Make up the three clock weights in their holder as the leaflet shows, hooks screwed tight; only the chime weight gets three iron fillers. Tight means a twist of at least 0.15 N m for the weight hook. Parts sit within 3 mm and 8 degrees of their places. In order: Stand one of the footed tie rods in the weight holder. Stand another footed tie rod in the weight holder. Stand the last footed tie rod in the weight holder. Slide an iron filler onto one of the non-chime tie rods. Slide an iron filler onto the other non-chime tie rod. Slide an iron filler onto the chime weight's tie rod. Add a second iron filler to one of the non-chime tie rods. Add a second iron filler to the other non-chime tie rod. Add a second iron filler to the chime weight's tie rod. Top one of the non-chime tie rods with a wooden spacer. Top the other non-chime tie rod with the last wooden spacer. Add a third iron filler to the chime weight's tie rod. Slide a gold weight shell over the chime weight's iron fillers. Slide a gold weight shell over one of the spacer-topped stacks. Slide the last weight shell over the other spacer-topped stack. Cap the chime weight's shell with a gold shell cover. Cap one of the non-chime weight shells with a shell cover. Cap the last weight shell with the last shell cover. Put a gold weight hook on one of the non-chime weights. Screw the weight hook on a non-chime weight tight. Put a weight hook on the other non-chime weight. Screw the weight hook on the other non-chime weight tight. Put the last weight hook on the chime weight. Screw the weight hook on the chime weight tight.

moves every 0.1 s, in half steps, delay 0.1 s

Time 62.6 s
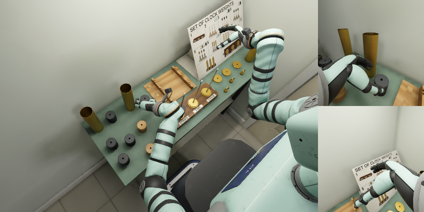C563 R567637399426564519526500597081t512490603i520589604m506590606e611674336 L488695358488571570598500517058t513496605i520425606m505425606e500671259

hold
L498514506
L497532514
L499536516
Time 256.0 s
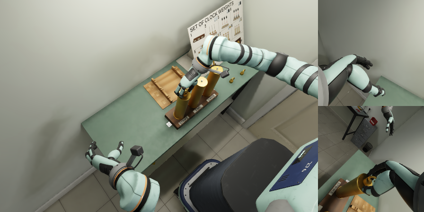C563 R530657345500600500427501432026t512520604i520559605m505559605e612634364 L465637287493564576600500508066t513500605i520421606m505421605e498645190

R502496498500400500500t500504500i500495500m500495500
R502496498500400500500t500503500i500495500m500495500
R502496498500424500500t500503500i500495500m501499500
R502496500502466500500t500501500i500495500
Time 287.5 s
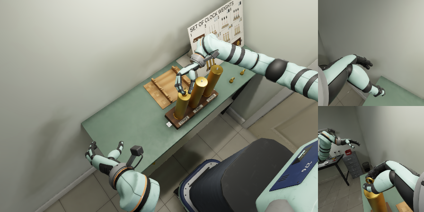C563 R530653344505550413400500494007t513530603i519549605m506550604e620643363 L465637287493564576600500508066t513500605i520421606m505421605e498645190

Rt501513495i499492497m499493497
Rt499498501i501500500m500500501
Ri500501500m500501501
Rt501505498i499495498m500496498
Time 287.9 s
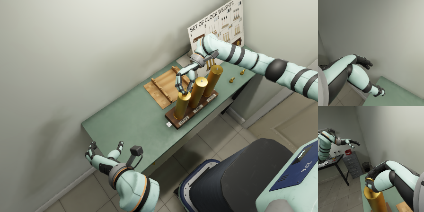C563 R530653344505550413400500494000t513536602i520547605m505547604e620643363 L465637287493564577600500508066t513500605i520421606m505421605e498645190

Rt503520490i497488495m499490494
Rt504526486i497485494m499487493
Rt504520489
Rt504520489
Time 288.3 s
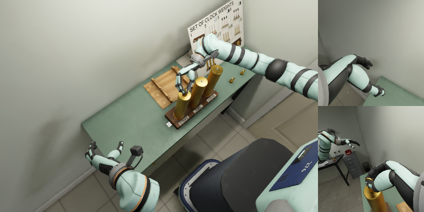C563 R530653344505550413400500494000t513538601i519546604m506545603e620643363 L465637287493564576600500508066t513500605i520421606m505421605e498645190

Rt503521488i497486494m498488494
Rt503522488
hold
hold
R506498498500516500500i502487494m498488493
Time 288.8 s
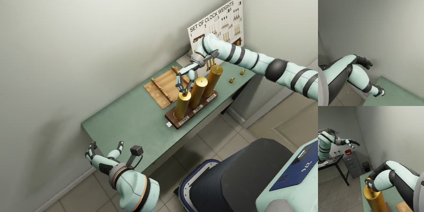C563 R530653344505550413400500494000t513539601i515544604m506545604e620643363 L465637287493564576600500508066t513500605i520421606m505421605e498645190

R506500498500530498500
R508500498500534500500t504520489i502488494m498489494
R508500496502536500500t504519490i503488495e548526495
R508500496500536500500t502502500i505500500m499498500
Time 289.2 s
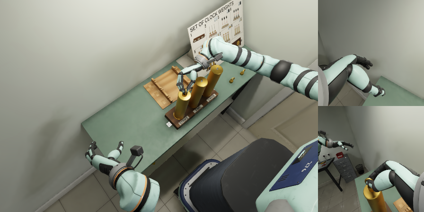C563 R530653345489550414401500513000t512538601i514544604m506545604e628647364 L465637287493564577600500508066t513500605i520421606m505421605e498645190

R506500496500536500500t502513495i502495497m498493497
R506498494500538500500t503524487i498489494m497488493
R506500492500538500500t504524486
R506500492500536500500t504524486i498487494m497486492
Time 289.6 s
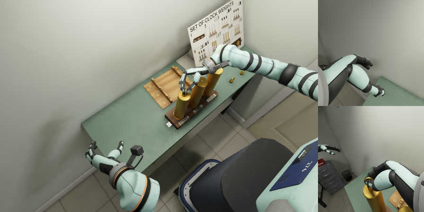C563 R530653344463550422410500543000t513538602i518545604m507546604e640651363 L465637287493564576600500508066t513500605i520421606m505421605e498645190

R504500494500532500500m496487493
R502498494500520502500
hold
R500498496500502500500
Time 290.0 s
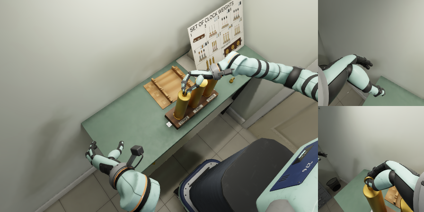C563 R531653344449550430419500559000t513539602i520545604m508546605e643653361 L465637287493564576600500508066t513500605i520421606m505421605e498645190

hold
hold
R502500496500516500500
R504500496500532500500
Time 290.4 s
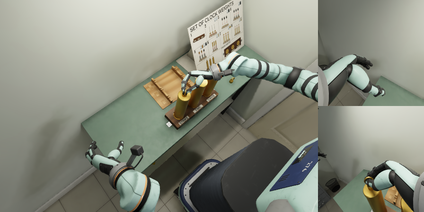C563 R530653344448550431420500561000t513538602i520545604m508546605e643654360 L465637287493564576600500508066t513500605i520421606m505421605e498645190

R504500494500538500500
R502498494500538500500
R502498496500538502500
R502498496500536502500
